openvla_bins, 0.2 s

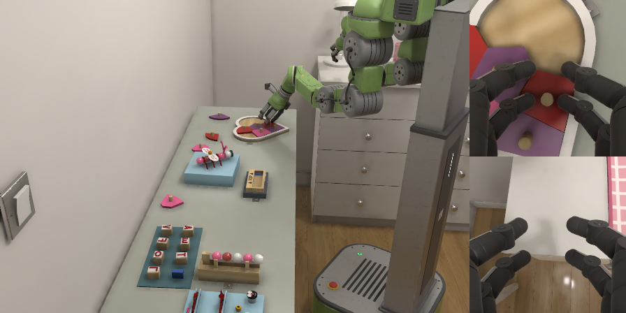R 507 -471 2434, 2 39 92, 100 1 -3, 35, tips 18 -26 146, 18 26 146, -18 26 147, -18 -26 147. L 140 -163 2213, -40 63 67, 62 -35 70, 23, tips 18 20 147, 18 -19 146, -18 -20 146, -18 18 146. Base. Camera 899, -1 -89 -45

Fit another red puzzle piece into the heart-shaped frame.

128 128 128 128 128 128 71 128 128 128 128 128 128 128 128 128 128 128 128 128 124 126 128 128 128 47 128 128 128 128 128 128 128 129 129 128 129 128 128 128 128
